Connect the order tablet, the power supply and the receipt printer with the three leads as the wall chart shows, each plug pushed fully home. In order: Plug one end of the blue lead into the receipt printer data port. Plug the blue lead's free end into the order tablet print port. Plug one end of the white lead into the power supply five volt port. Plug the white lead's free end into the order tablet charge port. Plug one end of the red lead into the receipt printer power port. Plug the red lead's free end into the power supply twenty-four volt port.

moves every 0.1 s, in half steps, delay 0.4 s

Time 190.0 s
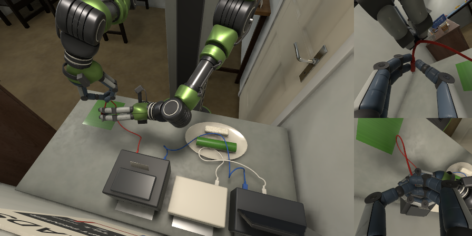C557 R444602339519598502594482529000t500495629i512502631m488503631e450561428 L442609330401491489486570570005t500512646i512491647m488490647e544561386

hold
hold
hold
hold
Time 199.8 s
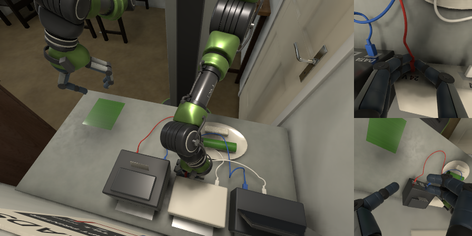C557 R440590338519598502594482529050t500466631i512532632m488533632e450561424 L508645291482598502593518466004t500511645i512490647m488489647e537557369

Lt500503500
Lm500499500
Lt500499500m500501500
hold
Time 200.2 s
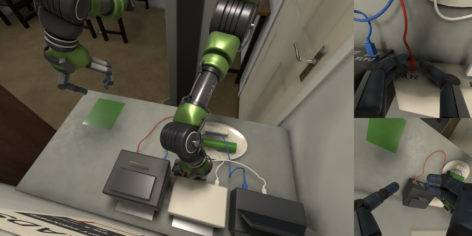C557 R440590338519598502594482529050t500466631i512532632m488533632e450561424 L508645290482598502592518466026t500522645i512479647m488479647e537557368

L502486504
L509462509m500501500
L512428514t500509500i500491500m500492500
L513394519t500516500i500484500m500484500
L511372525i500486500
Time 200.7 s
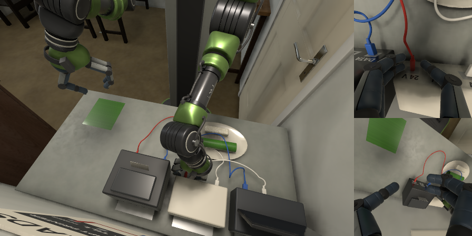C557 R440590338518598502594482529050t500466631i512532632m488533632e450561424 L508645291482598502592518466029t500523645i512478646m488477646e537557368

L508360533m500491500
L503382540
L502424548
L501464543
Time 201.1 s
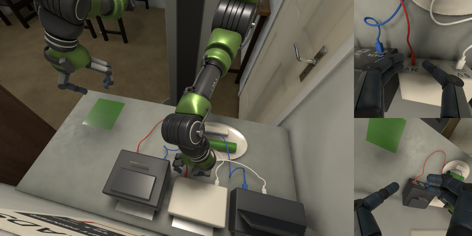C557 R440590338519598502594482529050t500466631i512532632m488533632e450561424 L510633293482598501593518466048t500533646i512468647m488468647e541559376

L502486528
hold
hold
hold
